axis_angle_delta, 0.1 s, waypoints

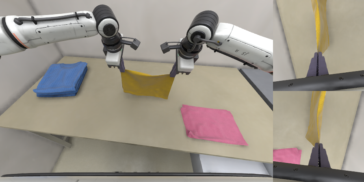R 544 -186 1035, 37 -4 -93, 92 -11 37, 3. L 575 75 1041, 37 -5 -93, -92 11 -38, 2. Base. Head 0 50. Camera 147 0 1373, 64 0 -77, 0 -100 0

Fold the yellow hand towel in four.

right position: 0.0 0.0 0.0; rotation: -0.33 0.94 0.01 0.6; gripper: 0.4
left position: 0.0 0.1 -0.1; rotation: 0.47 0.88 -0.03 0.4; gripper: 0.0
base: 0.0 0.0 0.0
head: -0.3 -0.1
